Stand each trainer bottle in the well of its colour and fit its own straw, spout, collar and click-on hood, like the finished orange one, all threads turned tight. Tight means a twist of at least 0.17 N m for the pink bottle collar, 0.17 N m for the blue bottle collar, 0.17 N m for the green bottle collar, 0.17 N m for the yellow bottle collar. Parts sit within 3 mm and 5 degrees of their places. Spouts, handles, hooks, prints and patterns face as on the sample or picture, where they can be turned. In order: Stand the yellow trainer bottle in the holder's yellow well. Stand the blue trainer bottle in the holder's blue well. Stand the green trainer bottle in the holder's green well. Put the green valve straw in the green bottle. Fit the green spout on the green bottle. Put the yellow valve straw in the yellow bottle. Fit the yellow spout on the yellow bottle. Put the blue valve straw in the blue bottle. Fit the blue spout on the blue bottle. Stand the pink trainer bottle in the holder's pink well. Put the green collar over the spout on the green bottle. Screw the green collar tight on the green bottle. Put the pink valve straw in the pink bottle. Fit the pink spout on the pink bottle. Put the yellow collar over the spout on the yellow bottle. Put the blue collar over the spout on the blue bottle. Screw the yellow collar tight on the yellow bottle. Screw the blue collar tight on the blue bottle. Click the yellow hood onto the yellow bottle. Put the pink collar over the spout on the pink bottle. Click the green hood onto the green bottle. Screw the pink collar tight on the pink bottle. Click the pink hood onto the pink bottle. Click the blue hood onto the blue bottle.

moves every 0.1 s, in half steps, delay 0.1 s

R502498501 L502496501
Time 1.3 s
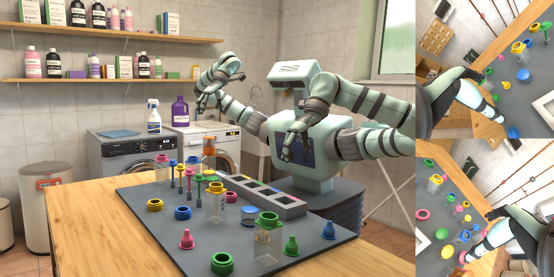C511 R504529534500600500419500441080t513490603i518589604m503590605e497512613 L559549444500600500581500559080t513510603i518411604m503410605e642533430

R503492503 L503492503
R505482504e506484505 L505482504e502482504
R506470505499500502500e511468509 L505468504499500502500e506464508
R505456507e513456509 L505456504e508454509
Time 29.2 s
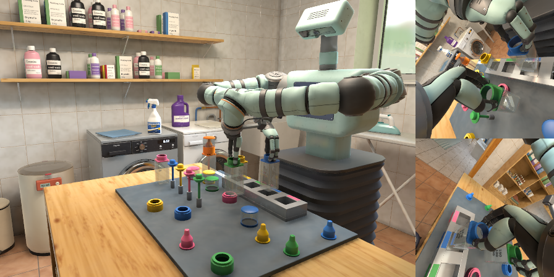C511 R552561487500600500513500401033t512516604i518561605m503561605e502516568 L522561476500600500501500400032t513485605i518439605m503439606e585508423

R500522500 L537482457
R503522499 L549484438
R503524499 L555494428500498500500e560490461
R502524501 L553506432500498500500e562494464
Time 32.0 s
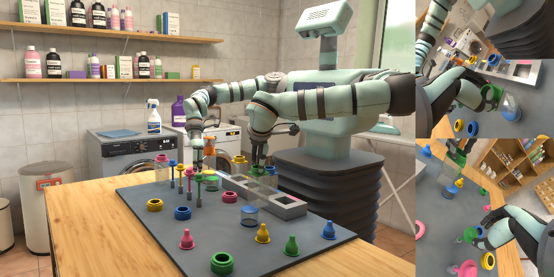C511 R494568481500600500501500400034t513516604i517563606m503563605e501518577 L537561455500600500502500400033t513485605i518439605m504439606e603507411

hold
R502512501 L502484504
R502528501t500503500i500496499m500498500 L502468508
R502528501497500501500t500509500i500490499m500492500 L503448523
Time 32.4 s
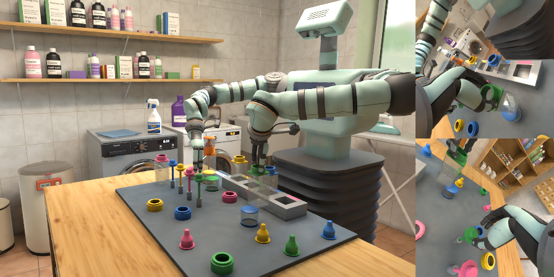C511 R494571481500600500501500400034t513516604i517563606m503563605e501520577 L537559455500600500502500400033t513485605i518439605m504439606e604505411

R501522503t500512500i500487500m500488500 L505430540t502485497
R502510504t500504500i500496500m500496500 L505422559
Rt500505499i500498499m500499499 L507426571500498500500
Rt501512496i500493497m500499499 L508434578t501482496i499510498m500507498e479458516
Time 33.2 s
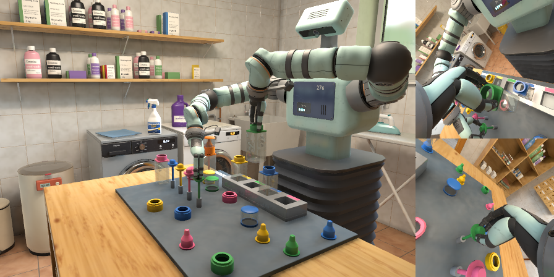C511 R494573481500600499501499400014t512527603i519554605m504554604e501520577 L539534485500600499503499400032t513484604i517439605m503439605e594489419

R506434510500496500500t502510497i499490497m500497499 L510534587
R515428530502488501500 L508562567502498501500
R521424551502480501500t502511497 L505580547
R528426567501474498500t502514496i499488496m500496499 L506584529
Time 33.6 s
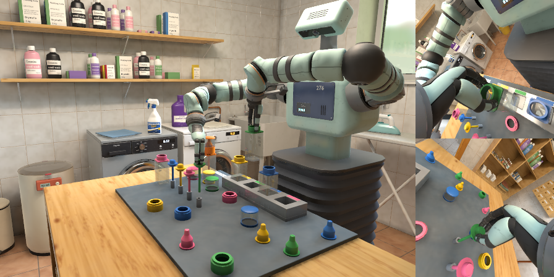C511 R495559486499600499507499400015t513526604i518554605m503554604e500512584 L540544502500600499503499400032t513484604i518439605m503439605e585495424

R534432577501470498500t503516495i499487496 L505578515
R535442583501466498500t503517494 L503560506
R536448586501464498500t503518494i499486495m500495498 L503540502
R537458584501466498500 L503518499
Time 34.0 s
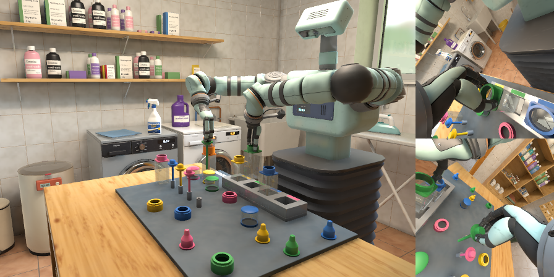C511 R502546503500600499530499405014t513526604i518554605m503553604e502506599 L541560505500600500504500400032t513484604i518439605m503439605e583504425

R536472578501468498500 L503502499
R526484559501476498500
R517494538501484498500 Lt500479495
R509498517
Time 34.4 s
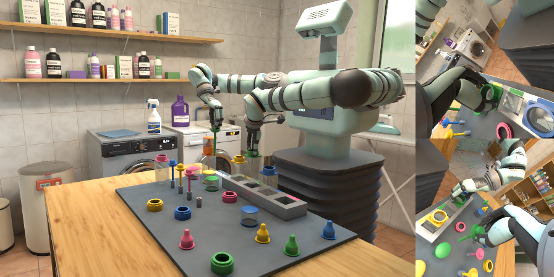C511 R508540518500600499548499413014t513526604i519554605m503553604e505504610 L541561505500600500503500400032t513484604i518439605m503439605e583505425

Rt502512497i498489497m501498500
hold
Rm501497499
R504496500
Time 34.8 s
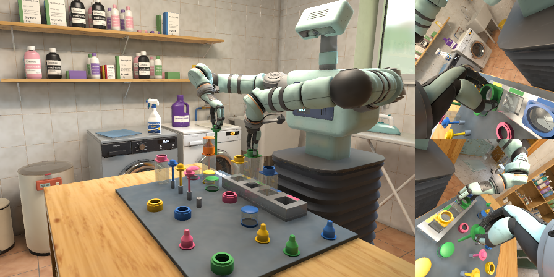C511 R509541519501600499550499413015t513526604i517554605m503553605e505504610 L541561505500600500503500400032t513484604i518439605m503439605e583505425

hold
R504496500
R505496499 L504498498
hold
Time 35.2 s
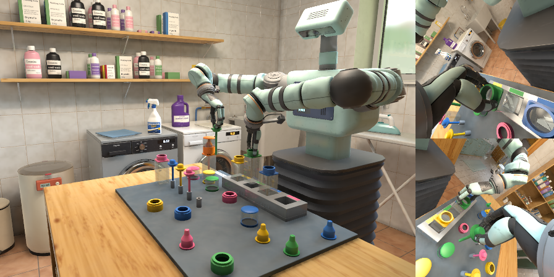C511 R509540520501600499550499413015t513525605i517554605m504553604e505504610 L541561505500600500503500400032t512484604i518439605m503439605e583505425

hold
hold
L503506502
L505516503e495508504
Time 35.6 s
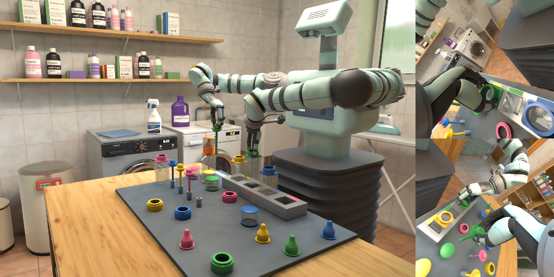C511 R509540519501600499550499414015t513525605i517554605m504553604e505504610 L541562505500600500503500400032t512484604i518439605m503439605e583505425

L506522501e499512502
L504524500500502500500e499520502
L503524499e499520502
L503524499e500518500
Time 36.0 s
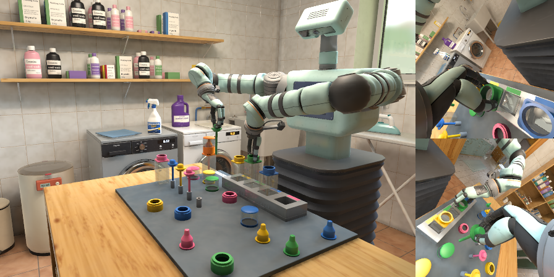C511 R509540519501600499550499413015t513525605i517554605m504553604e505504610 L541568505500600500503500400032t512484604i518439605m503439605e583509425

L503518499e499512502
L503512499t501484496i499509498m501506498
L503506499t500494499i500503499m500502499
Lt500501500i500499500m500499500
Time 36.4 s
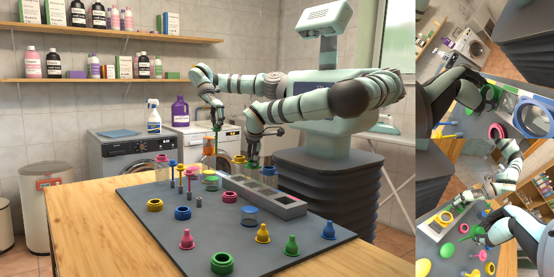C511 R509540519501600499550499413015t513525605i517554605m504553604e505504610 L541572505500600500503500400033t512485604i518439605m504438605e583510426

L503498499500498500500t500501500i500499500
L503496499t500502500i500498500m500498500
L503484499t500502500i500498500m500498500
R505496499 L503468495500498500500t500503500i500497500m500496500
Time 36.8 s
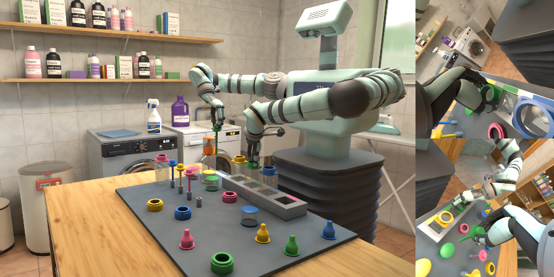C511 R509540519501600499550499413015t513525605i517554605m504553604e505504610 L541570505500600500504500400038t512487604i518437605m503436605e583510425

R514494496 L505452471500490500500t500503500i500496500m500496500
R527490490 L508446442500482500500t500501500
R550488478 L513464417500474500500
R570488467502500501500 L516488401500468500500
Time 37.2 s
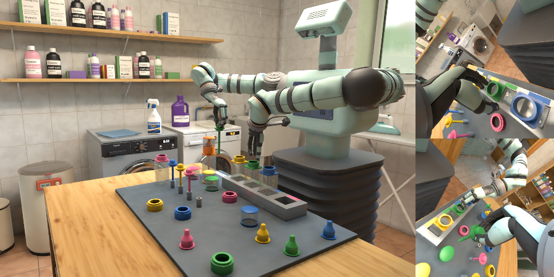C511 R515539517501600499550499413015t513525605i517554605m504553604e504503608 L542561493500600500517500401044t512489604i518433605m503432605e593503417

R583492460t503514495 L515506393500466500500
R588498461t503516494i500488496m500497499 L514516395500466500500
R584504463500498500500t503518493i500487495 L512522399500466500500e574498471
R574506469t502519493i500486494m500496498 L511526400500468500500
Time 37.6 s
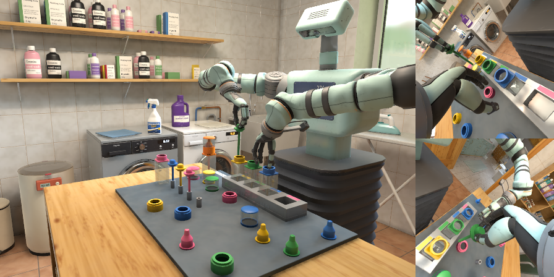C511 R533539508500600501551501414014t514526604i518554605m504553604e501502597 L545565470500600501542501409044t512489604i518433605m503432605e611502408

R553504480i499486495 L511530400498468499500
R535502488t502515495i499487496m500497499 L513532401498466499500
R516500496t502512497i499490497m500498500 L512532403498466499500
L512534403498468499500
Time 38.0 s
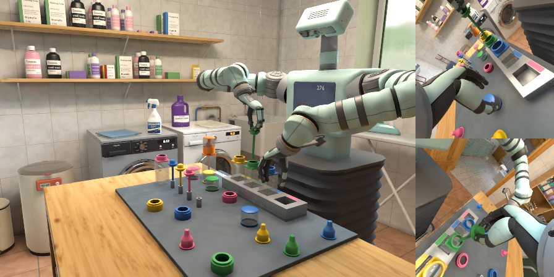C511 R541540504500600501551500414014t513526604i519554605m503553605e500502591 L548572447500600501564500423044t512489604i518433605m503432605e625504405

R501498503 L512534403499468502500
Rt502512496m500497499 L511534405499468502500
L511534409498470499500e522508499
L510530418498472499500e512508500
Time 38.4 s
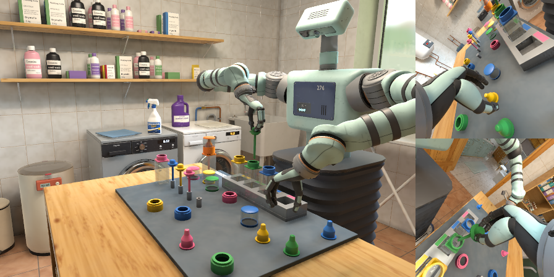C511 R541540504500600500551500414014t513526604i519554605m503553605e500502591 L550581425500600501581500441044t512489604i518433605m503432605e633507405

L507520440497480501500e512510500
L505510464497488501500e504506500
L504506486500494500500
L501498498
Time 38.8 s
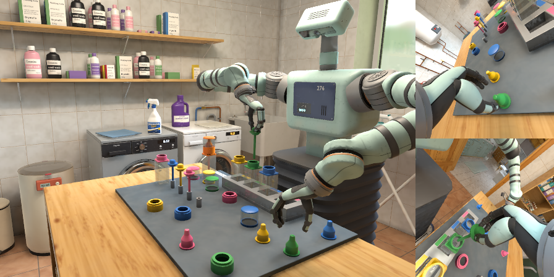C511 R541540504500600500551500414014t513526604i519554605m503553605e500502591 L551585415500600501587500450044t512489604i518433605m503432605e635508405

hold
L501496503
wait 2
R500498504 L500496504
R498498503
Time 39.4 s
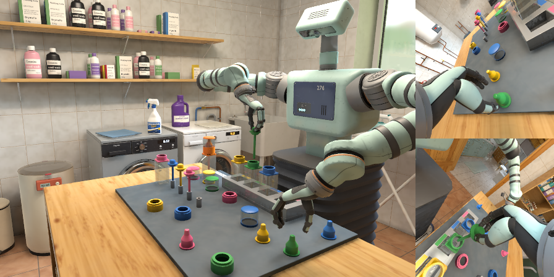C511 R541540505500600500551500414014t513526604i519554605m503553605e500502591 L551585415500600501587500450044t512489604i518433605m503432605e635508405

L500496504
R501498503
hold
hold
R501510503 L502514501497498501500
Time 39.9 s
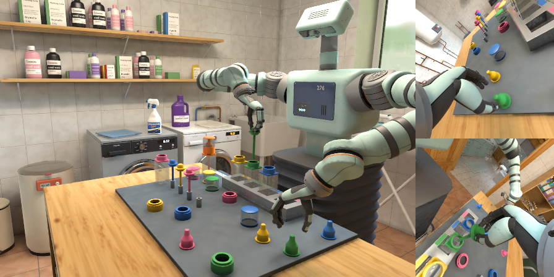C511 R541541505500600500551500414014t513526604i519554605m503553605e500502591 L551585416500600501587500450044t512489604i518433605m503432605e635508405

R501524503499502502500t501511497 L502534501
R501548503 L501546503
R501568503 L501550503t500496500i500503500m500503500
R501576503 L501540503t500491500i500508500m500509500
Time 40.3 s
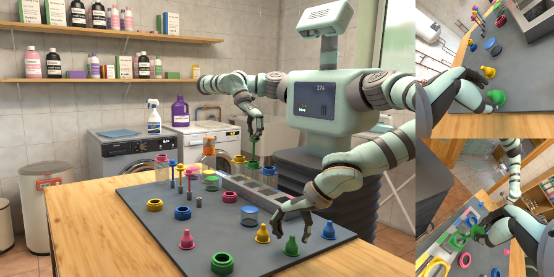C511 R541551505500600500550500413015t513526604i519554605m503553605e500509591 L551595415500600500587500451043t512489604i518433605m503433605e633514405

R502572504t502513496i498489496 L501524503t500487500i500512500m500512500
R502556504t502514495i498488496m501497498 L501508503t500488500i500512500m500512500
R503538502t502516495i499487496m501496498 Lt500489500i500511500m500508500
R501524503t501511497i500491497m501498499 Lt501498499i499502499m500501499
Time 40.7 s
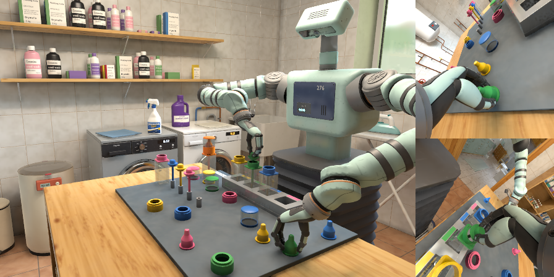C511 R541565505500600500550500414014t513526604i517554605m504552604e501519592 L551598416500600500587500451024t512480605i518443606m503444606e632517405

R501512503t501508498i500493498 Lt501490497i499505498m500502498
R502504501t500503499i499498499m500499500 L501484505500502500500t502483494i499509496m501504497
Rt500500499i499501500m499500500 L500468516500504500500t502481495i499511497m501505498
Rt500499500i499502500m500501500 L496450539500512500500t501486496i500509497e495468497
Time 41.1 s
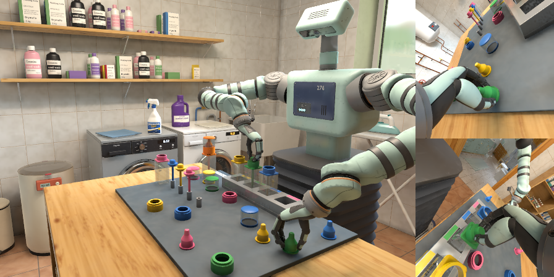C511 R541567505499600500550500413017t513524604i518554605m504553605e502520592 L551595417500600500586500450023t513479604i518443605m504443605e633515405

R501496503t500499500i500502500m500502500 L493438563500522500500t501489497i500507498m500504499
R500484504t500498500i500502500m500503500 L492432578500526500500t501487497i500509498m500505499
R493472505i500502500m500503500 L490434589500528500500t501485496i499510497m500505498
R469464505500504500500t500493500i500506500m500507500 L492438594500532500500t502483495i499511497m500506498
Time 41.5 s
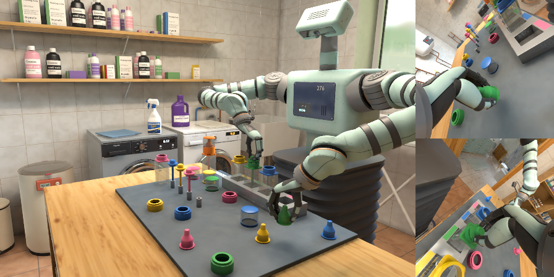C511 R540564505499600500550500413021t513522604i517557605m503556605e501518592 L549582433500600499576500434023t512479604i518443605m504443605e630507405

R440462507500508500500 L491440596500532500500
R421476509500510500500m500505500 L490444598501532498500e452480507
R408490511500510500500 L489448600503532499500e449482508
R402502513500510500500 L490452601502534501500t501486497i499509498m500505499e439488513
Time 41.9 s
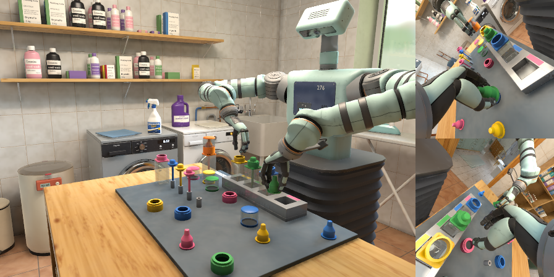C511 R523559506500600500544500410033t513516604i517562605m503562605e502513598 L546569454499600499557500418023t513479604i518443605m503443605e621503406

R402510513499512502500 L490456601500534500500t501485496i499510497m500505498
R403510511499512502500 L489458602500534500500t501484495i499511497m500506498
R404514509500512500500 L491464603503534499500t501489497i500507498m501504499
R406518510501512503500 L490470605503534499500
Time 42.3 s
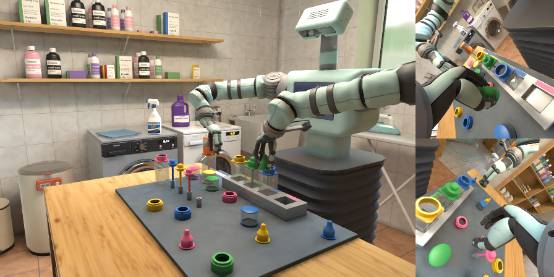C511 R501562509501600500536500407033t513516604i517562605m503562605e503515601 L544561477499600499533500406023t513479604i518443605m503443605e605501411

R409520510501512503500 L490478605500536500500
R413520510499512502500 L492488602500534500500e414502552
R422518508499510502500 L493498593502530501500e426508552
R444512505501506503500 L495502569502522501500t501487497i499508498m500505498
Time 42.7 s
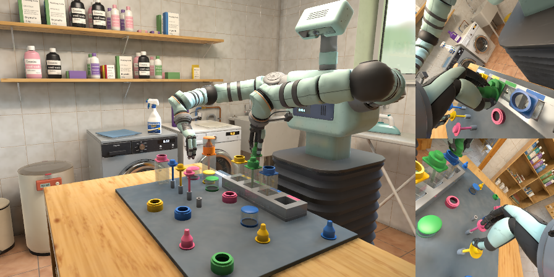C511 R481567511501600500528499404033t513516604i517562605m503562605e503519598 L541559499500600499508499400023t513479604i518443605m504443606e587501422

R469504501501504503500 L499504541502514501500t501485496i499510497
R489500498 L502504517t501487497i499509498
Lt501489497i500507498
hold
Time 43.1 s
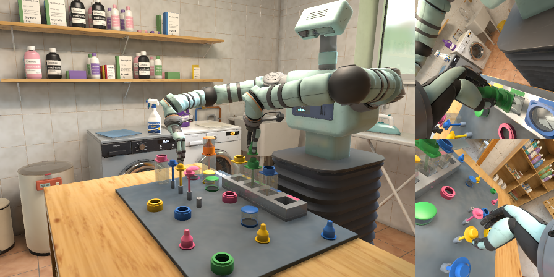C511 R476568511500600500526500404033t513516604i517562605m503562605e502519597 L540560505500600500501500400023t513479604i518443605m504443605e583503426

Lm500504499
hold
hold
hold
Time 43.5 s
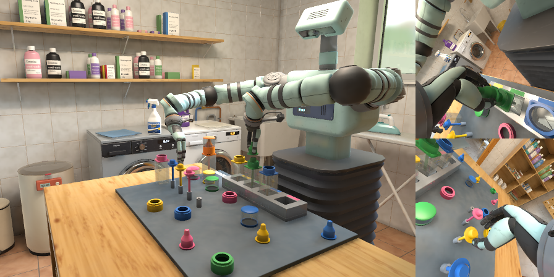C511 R476568511499600500526500404033t513516604i517562605m503562605e502519597 L540560505500600500501500400023t513479604i518443605m503443605e583503425

R505496499 L505498499
hold
hold
hold
R501512498 L504510498500502500500
